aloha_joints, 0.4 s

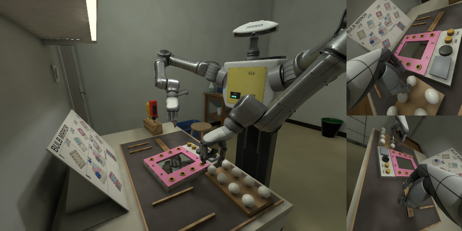R joints 101 84 -115 126 -101 24 -159, 469 -211 120, 1 0 -100, 69 72 1, 17, tips 15 27 135, 16 74 135, 7 47 80, -11 44 71. L joints 108 58 -138 121 7 -16 106, 574 127 83, 0 0 -100, -72 69 0, 24, tips 14 -22 134, 17 -79 136, 7 -47 80, -11 -43 72. Torso joints 686. Base. Camera 1000 444 426, -59 -75 -29, -77 63 -5
[1.892, 1.009, -2.417, 2.104, 0.120, -0.284, 1.851, 0.23, 0.014, -0.022, 0.134, 0.017, -0.079, 0.136, 0.007, -0.047, 0.080, -0.011, -0.043, 0.072, 1.759, 1.466, -2.007, 2.207, -1.754, 0.424, -2.778, 0.16, 0.015, 0.027, 0.135, 0.016, 0.074, 0.135, 0.007, 0.047, 0.080, -0.011, 0.044, 0.071, 0.686, 0.000, 0.000, 0.000]

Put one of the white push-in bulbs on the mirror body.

[1.891, 1.008, -2.416, 2.102, 0.119, -0.280, 1.850, 0.23, 0.014, -0.023, 0.135, 0.017, -0.079, 0.136, 0.006, -0.047, 0.080, -0.011, -0.043, 0.072, 1.759, 1.491, -2.023, 2.199, -1.698, 0.421, -2.853, 0.17, 0.014, 0.027, 0.135, 0.016, 0.074, 0.135, 0.007, 0.047, 0.080, -0.011, 0.044, 0.071, 0.686, 0.000, 0.000, 0.000]
